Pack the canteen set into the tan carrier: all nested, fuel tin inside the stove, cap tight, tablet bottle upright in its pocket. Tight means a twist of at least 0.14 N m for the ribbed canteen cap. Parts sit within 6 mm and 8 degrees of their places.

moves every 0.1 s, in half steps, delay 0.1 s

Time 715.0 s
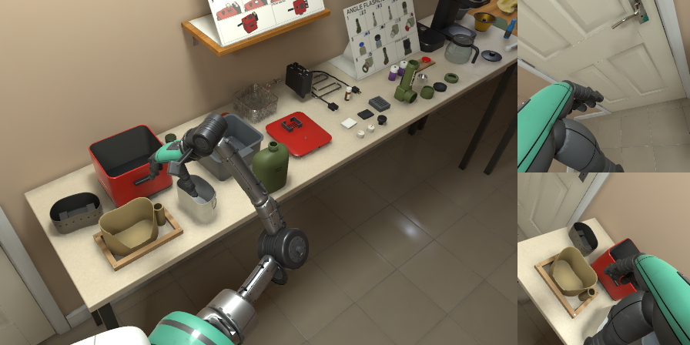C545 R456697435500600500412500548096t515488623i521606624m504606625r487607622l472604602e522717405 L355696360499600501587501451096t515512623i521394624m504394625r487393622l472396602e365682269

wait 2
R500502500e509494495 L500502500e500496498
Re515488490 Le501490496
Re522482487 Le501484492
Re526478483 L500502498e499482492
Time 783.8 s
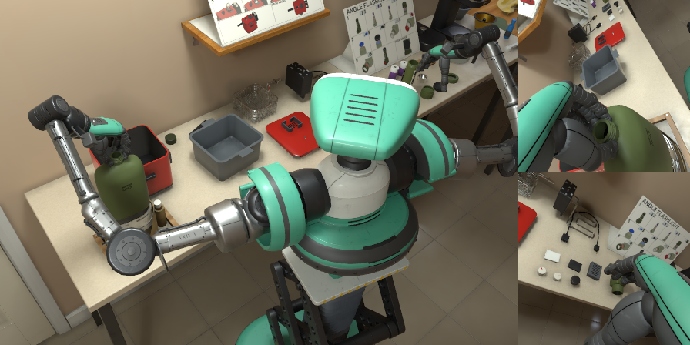C545 R641697553500600500458500591096t515488623i521606624m504606625r487607622l472604602e683698471 L419694453502600502433502425022t515472624i521434626m503435626r487442622l473441609e443692384

L500498502500502502500
hold
hold
hold
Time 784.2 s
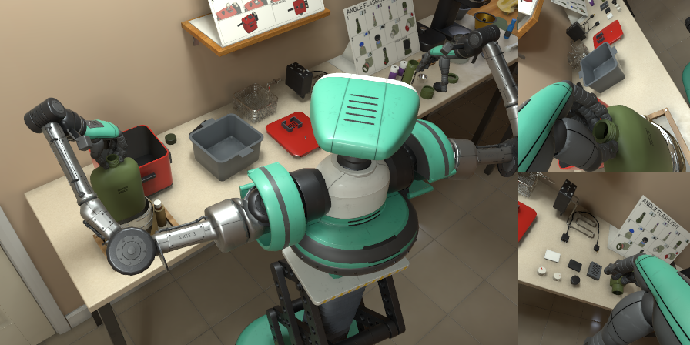C545 R642697553500600500458500591096t515488623i521606624m504606625r487607622l472604602e683698471 L418695453501600501433502426022t515472624i521434626m503435626r487442622l473441609e443692384

hold
hold
L502498500
hold
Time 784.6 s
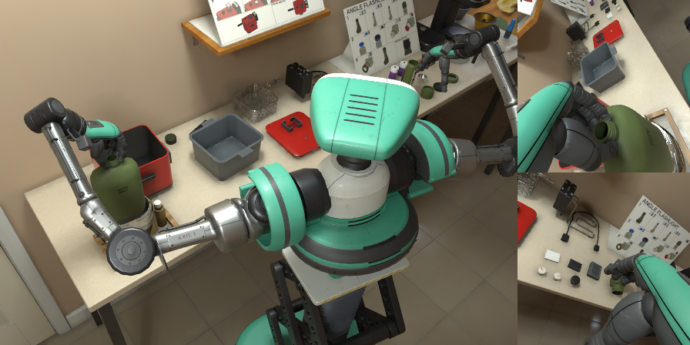C545 R642697553500600500458500591096t515488623i521606624m504606625r487607622l472604602e683698471 L418695453501600501433501426022t515472624i521434626m503435626r487442622l473441609e443692384

hold
hold
L502504496508502499500
L503512492516506500500
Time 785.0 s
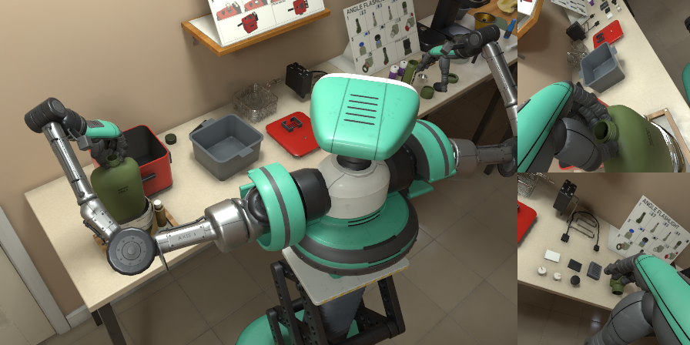C545 R642697553500600500458500591096t515488623i521606624m504606625r487607622l472604602e683698471 L418695453501600501433501426022t515472624i521434626m503435626r487442622l473441609e443692384

L503524492514506500500
Re502500500 L501536496e510520481
Re502500500 L500548500e510520483
L500556500e512518481
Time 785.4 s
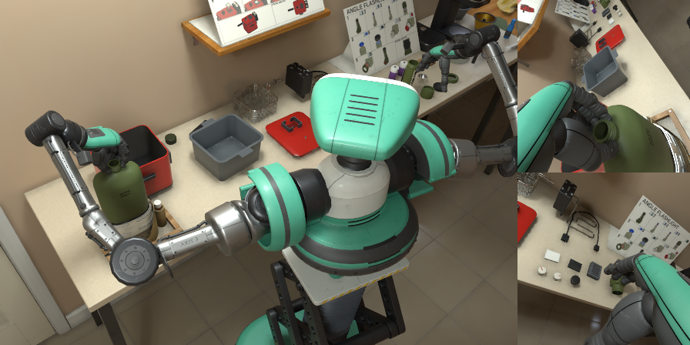C545 R642697553500600500458500591096t515488623i521606624m504606625r487607622l472604602e683698471 L418700452501600510430508429022t515472624i521434626m503435626r487442622l473441609e445695379

L502560500e512512481
L502562498e512512481
L500556498e512514483
L500550498e510512487
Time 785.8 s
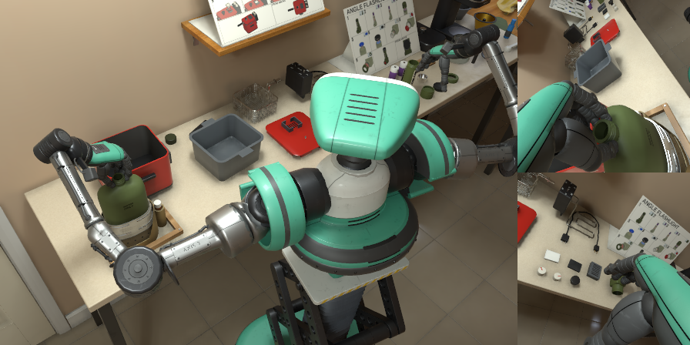C545 R642697553500600500458500591096t515488623i521606624m504606625r487607622l472604602e683698470 L418713452501600509430507429022t515472624i521434626m503435626r487442622l473441609e448699375

L500536500
L500524500
L500512500
hold
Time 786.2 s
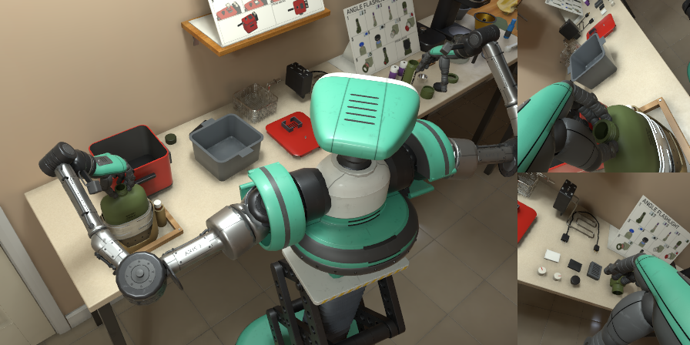C545 R642697553500600500458500591096t515488623i521606624m504606625r487607622l472604602e683698470 L418721452501600509430507429022t515472624i521434626m503435626r487442622l473441609e449700373

Lt502480494i499517494m501506498
L500500500
Lt501485496i500513496m501505499
Lt500495499i500504499m500502500
Lt500501500i500499500m499500500r500499500l500499500
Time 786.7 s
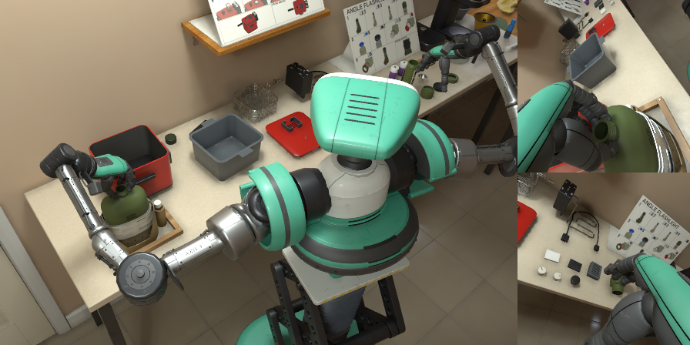C545 R642697553500600500458500591096t515488623i521606624m504606625r487607622l472604602e683698470 L418722452501600509430507429022t515472624i521435626m504435626r487442622l473441609e449700373

L500498500i499498500m499499500r500498500l500498500
L500494500t500499500i499500500r500499500l500499500
L500474500t500499500i500501500r500499500l500499500
L500454500t500503500i500497500m500496500r500496500l500496500
L500446500t500509499i501491499m501490498r500488500l500491500
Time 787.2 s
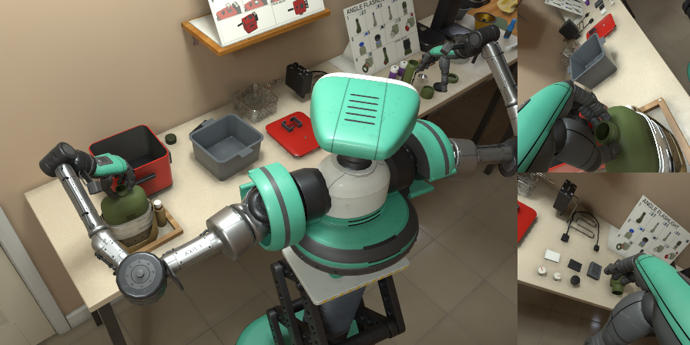C545 R642697553500600500458500591096t515488623i521606624m504606625r487607622l472604602e683698470 L418720452501600509430508429026t515474625i520432626m503434626r487440622l473439609e449700373

L500450500t500514499i500485499m501485499r500483500l499482500
L500468500t500516500i500484500m501485500r500479500l499477500
Lt500517500i500484500m500483500r500484500l499478498
Lt501517500i500485500m500483500r500480500l500482496
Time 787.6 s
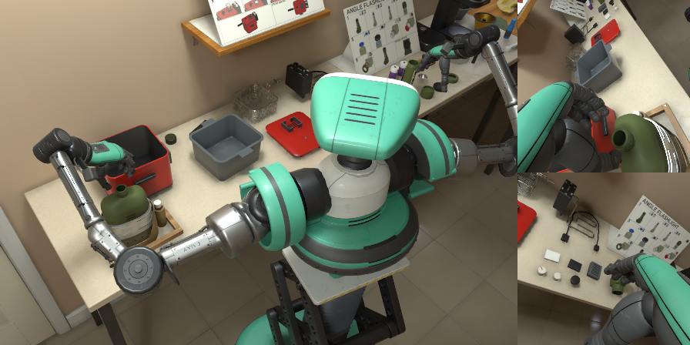C545 R642697553500600500458500591096t515488623i521606624m504606625r487607622l472604602e683698470 L418710452501600510430508429052t514487624i521419625m504420625r487423622l472421610e447698376

Lt501515500i500486500m500482499r500481499l500485495
Lt501515499i500485499m500484500r500483499l500487494
Lt500510499m500490500
Lr500494500
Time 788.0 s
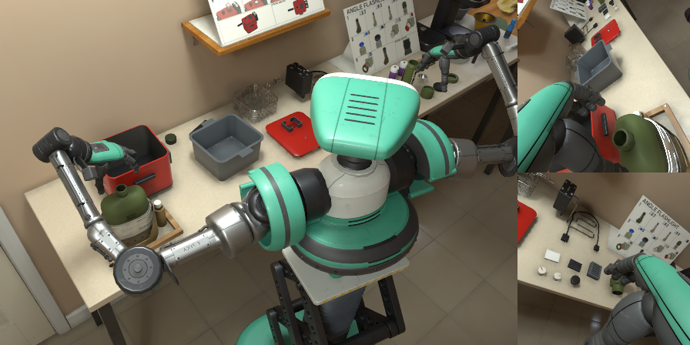C545 R642697553500600500458500591096t515488623i521606624m504606625r487607622l472604602e683698470 L418710452501600509430508429093t515507624i521399625m504398625r487400622l472400604e447698376

Lr500496500l500499500
Ll500501501
Li501500500r500504501
Lm501500500r500528499l501515506
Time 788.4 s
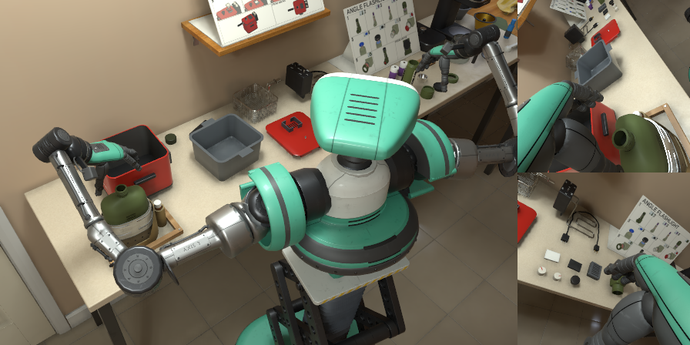C545 R642697553500600500458500591096t515488623i521606624m504606625r487607622l472604602e683698470 L418710452501600509430508429096t515512623i521394624m504394625r487393622l472396603e447698376

Li502500500m502500500r502560478l505545502
Li502500500m502500500r503559452l507562477
Lr501536451l505548454
Lm501500500r500508468l501519458
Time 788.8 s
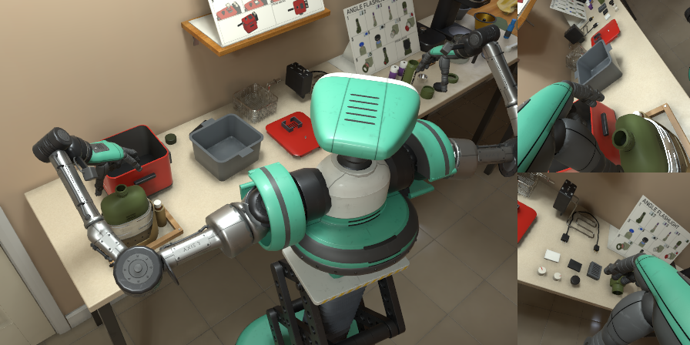C545 R642697553500600500458500591096t515488623i521606624m504606625r487607622l472604602e683698470 L418710452501600509430508429096t515512623i523394624m506394625r489458589l478453595e447698376

Lr501500487l500501477
Ll501500495
L501500510500496500500t500496501i500508501m500504500r501500497l501500497
L503500537498486500500t500491501i500514501m500510500
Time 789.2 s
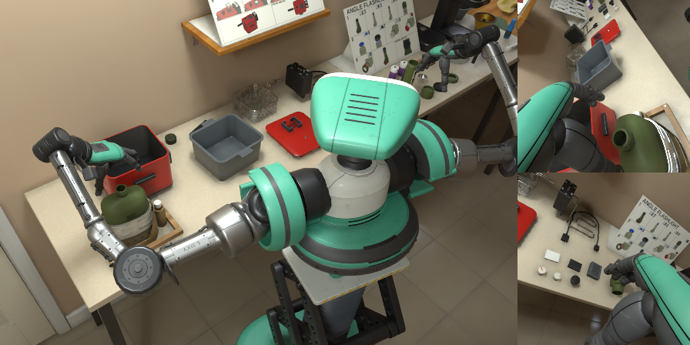C545 R642697553500600500458500591096t515488623i521606624m504606625r487607622l472604602e683698470 L418710452501600509431508428096t515512623i524395624m506394625r490460567l479462562e447698376

L508500566498474500500t500489501i500515501m500512500r500500499
L510506594498464502500t500487500i500512500m500512500
L512512610498458502500t500488500i500505500m500512500
L513520617498456500500t500489500i500505500m500511500
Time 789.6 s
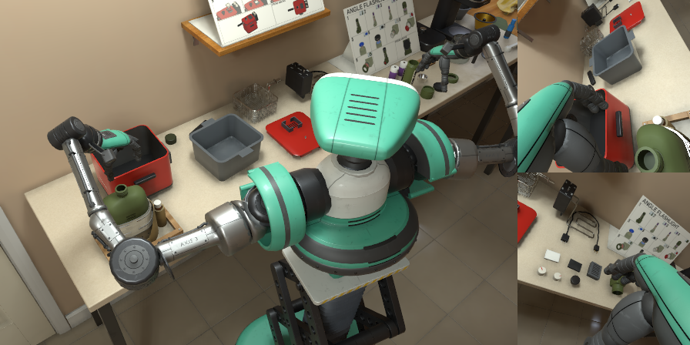C545 R642697553500600500458500591096t515488623i521606624m504606625r487607622l472604602e683698470 L420711467499600507447506416073t515498624i524412625m506408625r490460566l479461560e445696379

L514528615498456500500t500494500i500504500m500505500
L514532615500456500500t500498500i500501500m500501500
L514532615500456500500t500492500i500504500m500503500r500500499l500500499
L514532615500456500500t500499500i500501500m500501500r499500500
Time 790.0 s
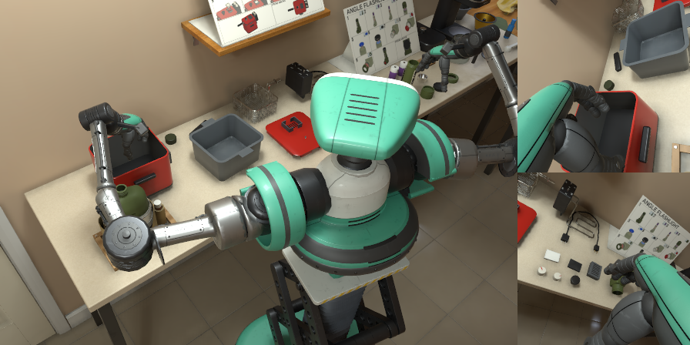C545 R642697553500600500458500591096t515488623i521606624m504606625r487607622l472604602e683698470 L422717492498600505476505403060t515491624i524416625m506415625r490460566l479461560e441692388

L513532617498454500500t500494500i500504500m500504500r500500499e480478576
Re501502504 L513532617498454500500t500503500i500499500m500499500r500500501e485474587
L511532616500456502500i500499500m500499500e490474595
L512536614500456502500m500499500e497478602
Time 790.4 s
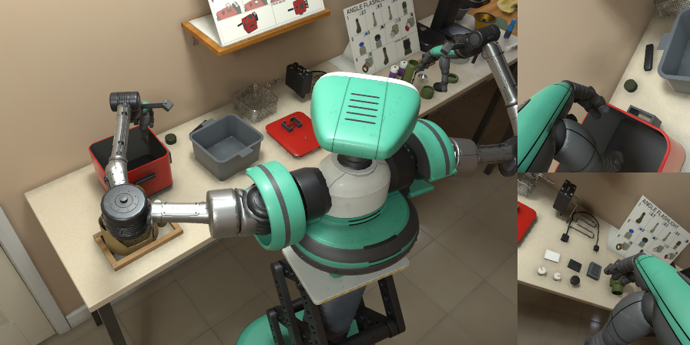C545 R642697553500600500458500591096t515488623i521606624m504606625r487607622l472604602e683698470 L425723516499600502508502400055t515487624i524418625m506417625r490460566l478461559e437687405

L512540612500456500500e507480608
L510550608500458500500
L510560600500460500500
L509572592500464500500l500500501
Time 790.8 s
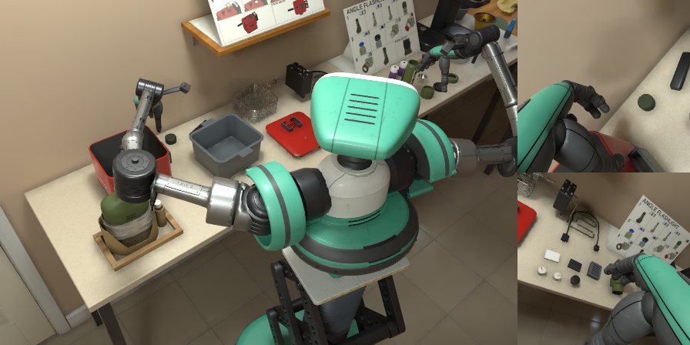C545 R642697553500600500458500591096t515488623i521606624m504606625r487607622l472604602e683698471 L427733539499600501538501407058t515489624i524417625m506417625r490460566l478461559e438683428

L510582584500468502500
L509590576500470502500e543528594
L506586565500474500500e546532582
L504570551502480500500e542532568
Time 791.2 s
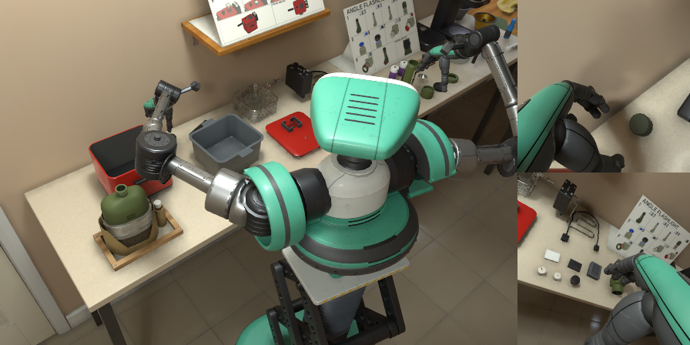C545 R642697553500600500458500591096t515488623i521606624m504606625r487607622l472604602e683698471 L429750556500600500558500418058t515490624i524417625m506417625r490460567l478461560e445687449

L504548535502486500500
L502524516502492502500
hold
hold
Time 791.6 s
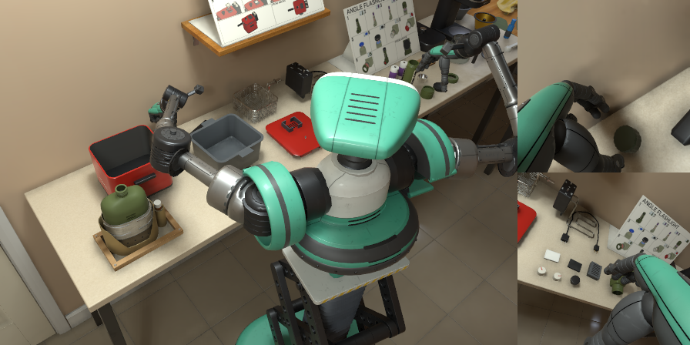C545 R642697553500600500458500591096t515488623i521606624m504606625r487607622l472604602e683698470 L430759562500600500565500424058t515490624i524417625m506417625r490460567l478461560e452693460

hold
L500522500
L502544502500498498500
L502552502
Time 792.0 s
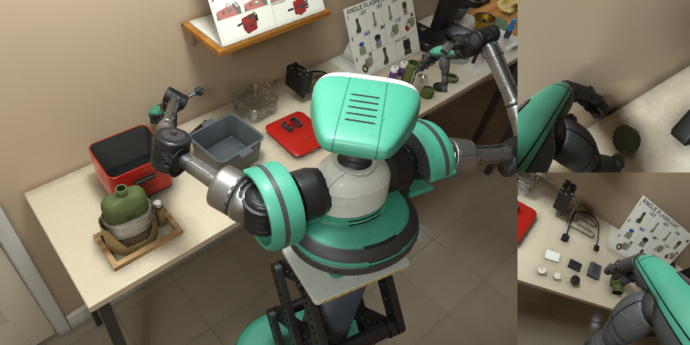C545 R642697553500600500458500591096t515488623i521606624m504606625r487607622l472604602e683698470 L430762562500600500565500424058t515490624i524417625m506417625r490460567l478461560e452693460

L500546502t500497500i500503500m500503500
L500538500t500492500i500508500m500509500
L502528500t500488500i500512500m500512500
L500514498t500489500i500512500m500512500
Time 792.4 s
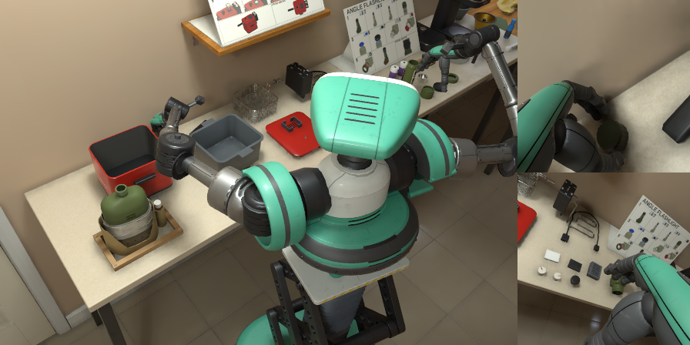C545 R642697553500600500458500591096t515488623i521606624m504606625r487607622l472604602e683698470 L430771563501600500565500424048t515485624i524422626m506422626r490460567l478461560e454699462

Lt500490500i500512500m500511500
Lt500501500i500501500m500502500
Lt500493499i499503499m500502499r500500499l501500499
L500502500t501484496i499505498m500505497r500500497l501500497
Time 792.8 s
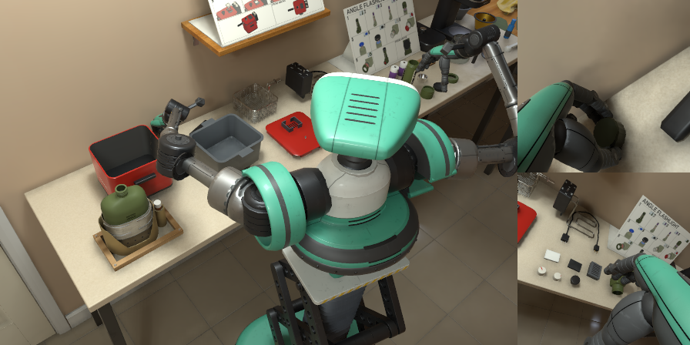C545 R642697553500600500458500591096t515488623i521606624m504606625r487607622l472604602e683698470 L430772563500600501565500424036t515481625i524429626m506430626r490460567l478461560e455700462

Lt502477494i499510497m500509496
Lr500500497l501500497e498510498
Lt502478494i499512497m499511496r500500497l501500497e497526494
L500500500m499511497r500500497e497536490
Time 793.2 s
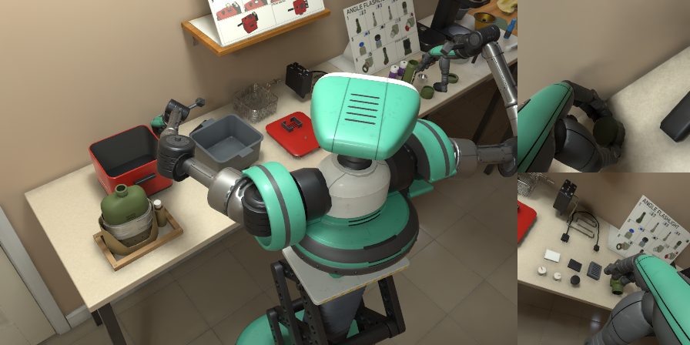C545 R642697553500600500458500591096t515488623i521606624m504606625r487607622l472604602e683698470 L430772563500600501565500424033t515478624i524429625m507430625r490460563l479461557e455701462

Lr500500497l500500498e501540490
Lr500500497l500500498e503540492
Le505538493
L502500500r500499497l500499498e509538495
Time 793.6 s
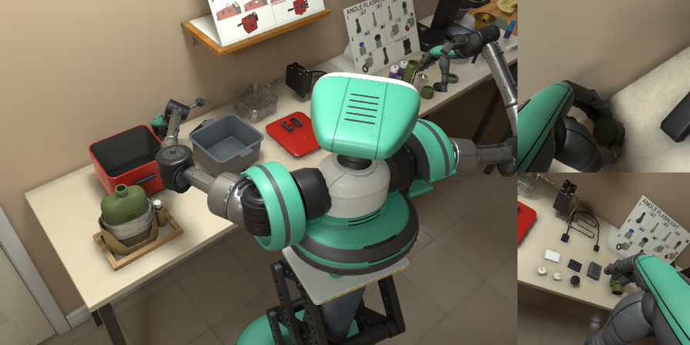C545 R642697553500600500458500591096t515488623i521606624m504606625r487607622l472604602e683698471 L430772563501600500565500424033t515478624i524429625m506430625r490460560l479461554e455708460

Le510538497
Le514538498
Le516538500
Lr499499499l500499499e518536500
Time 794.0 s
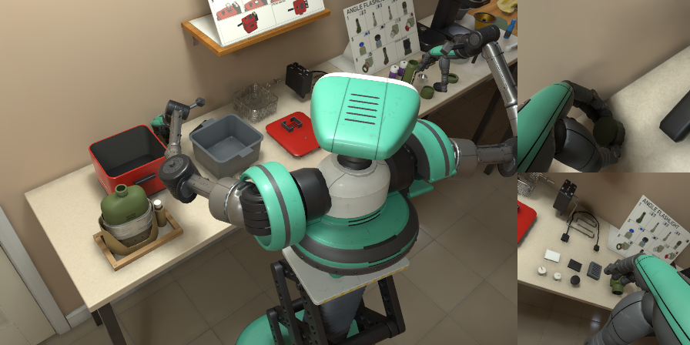C545 R642697553500600500458500591096t515488623i521606624m504606625r487607622l472604602e683698471 L430772563501600500565500424033t515478624i524429625m506430625r490459557l479460552e457716459

Le522536503
Le524536505
L500498502500500502500r500499499l500499499e528534506
Le529532508
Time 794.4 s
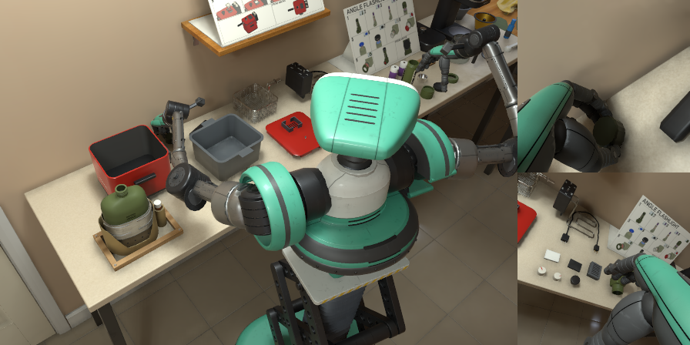C545 R642697553500600500458500591096t515488623i521606624m504606625r487607622l472604602e683698471 L430772563501600500565500424033t515478624i524429625m506430625r490458557l478459551e461724460

Le533528510
Le535526510
Le537522513
Le539520513
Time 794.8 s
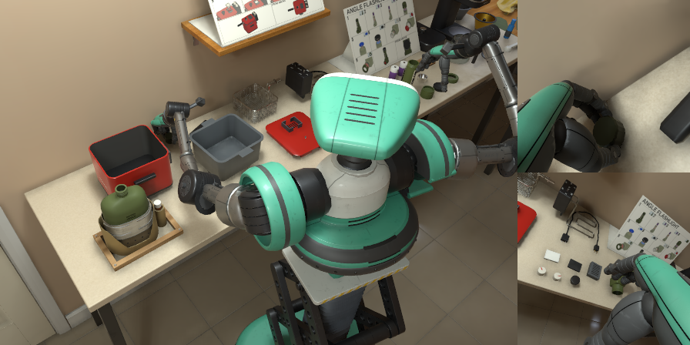C545 R642697553500600500458500591096t515488623i521606624m504606625r487607622l472604602e683698471 L430772563500600500565500424033t515478624i524429625m506430625r490458556l478458551e468730462

L502498500e538516515
Le540514517
Le542510519
Le542506519
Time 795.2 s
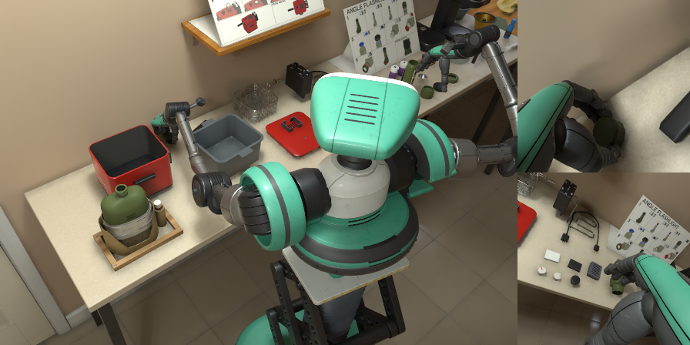C545 R642697553500600500458500591096t515488623i521606624m504606625r487607622l472604602e683698471 L430772563500600500565500424033t515478624i524429625m506430625r490458556l478458551e476734465

Le542502519
L500488500
L500470500
L495446489e481500490
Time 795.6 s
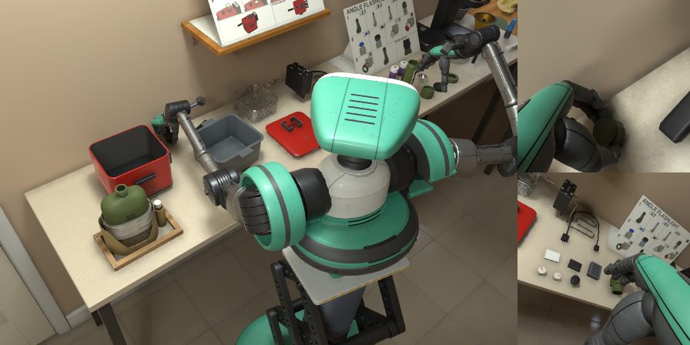C545 R642697553500600500458500591096t515488623i521606624m504606625r487607622l472604602e683698471 L430772563500600500565500424033t515478624i524429625m506430625r490458556l478458551e484734469

L495430473500498500500e465508475
L496418455500496500500e456510466
L497412443e464510469
L496406439500496498500
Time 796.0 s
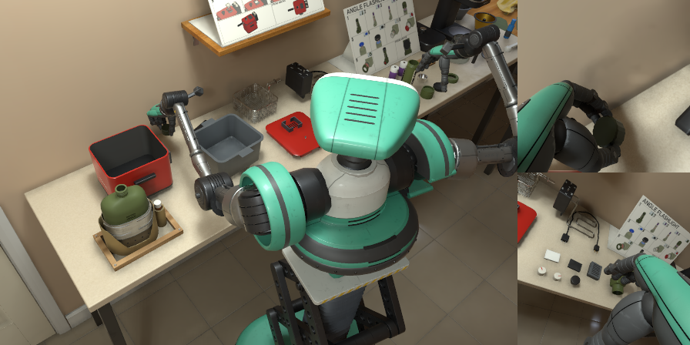C545 R642697553500600500458500591096t515488623i521606624m504606625r487607622l472604602e683698471 L429758558499600500567501426033t515478624i524429625m506430625r490458556l478458551e478736465

L494408437498496498500
L494406437498494498500
L492408433498494500500
L492422422498490500500
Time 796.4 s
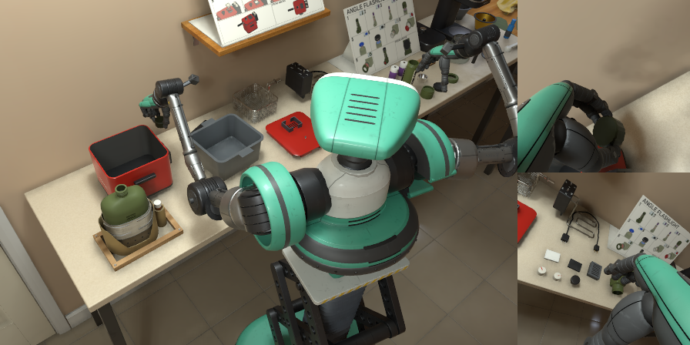C545 R642697553500600500458500591096t515488623i521606624m504606625r487607622l472604602e683698471 L428736543500600501570501428033t515478624i524429625m506430625r490458556l478458551e473736461

L487444408498482500500
L489460396498474498500
L488468392498470498500
L490472404498472500500
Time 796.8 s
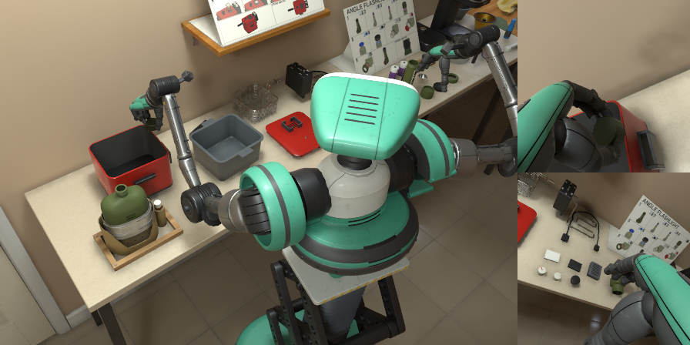C545 R642697553500600500458500591096t515488623i521606624m504606625r487607622l472604602e683698471 L426725523500600501579501439033t515478624i524429625m506430625r490458556l478458551e470738456

L489476424500476502500e536514517
L492480436500478500500e576510554
L496484437498478498500e581500561
L494480419496468499500e568490553
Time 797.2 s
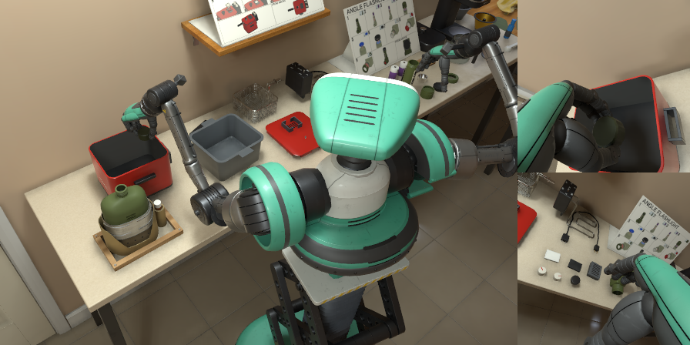C545 R642697553500600500458500591096t515488623i521606624m504606625r487607622l472604602e683698471 L423721507500600502589501454033t515478624i524429625m506430625r490458556l478458551e476741458

L489474400496458499500e557482545
L488472390498450500500e540478537
L488470390498446502500e521476527
L488472392496442501500e505478521
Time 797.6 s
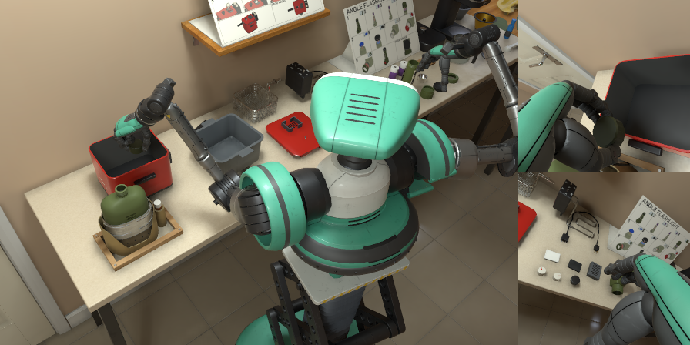C545 R642697553500600500458500591096t515488623i521606624m504606625r487607622l472604602e683698471 L422716486500600502599500484033t515478624i524429625m506430625r490458556l478458551e488738468

L488470392496438499500e490476515
L488472392498434500500e481478510
L487476396498436502500e473482503
L490496416498446502500e477498491
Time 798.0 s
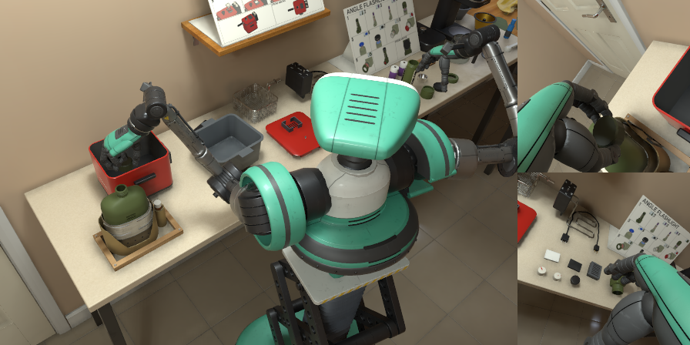C545 R642697553500600500458500591096t515488623i521606624m504606625r487607622l472604602e683698471 L419710463500600501596499528033t515478624i524429625m506430625r490458556l478458551e487733471

L492514438498458500500
L496514467498476500500
L498504488
hold
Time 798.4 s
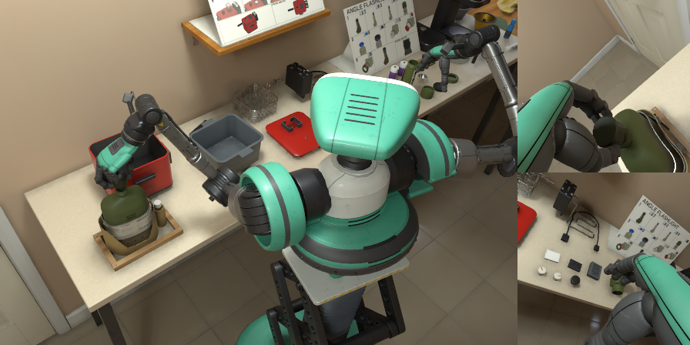C545 R642697553500600500458500591096t515488623i521606624m504606625r487607622l472604602e683698471 L418712452500600501586499551033t515478624i524429625m506430625r490458556l478458551e484734469

hold
L502512500e503514490
L502526498502502502500e508526483
L500526498e508526483
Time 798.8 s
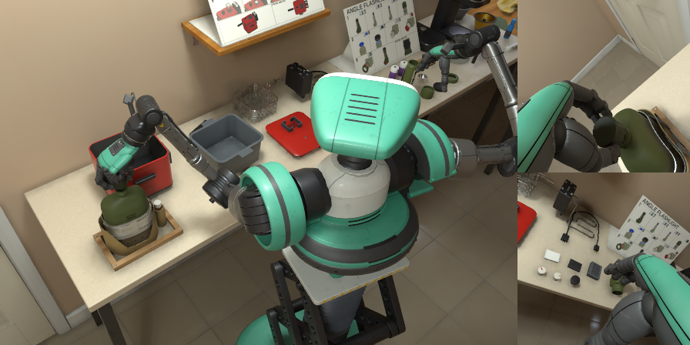C545 R642697553500600500458500591096t515488623i521606624m504606625r487607622l472604602e683698471 L418714452500600500586500551033t515478624i524429625m506430625r490458556l478458551e484735468

L500520500e506518487
L500514500t501479494i498513497m500511496r500499500e503514488
L500514500500502500500e503512490
L500508500500506500500e503510492
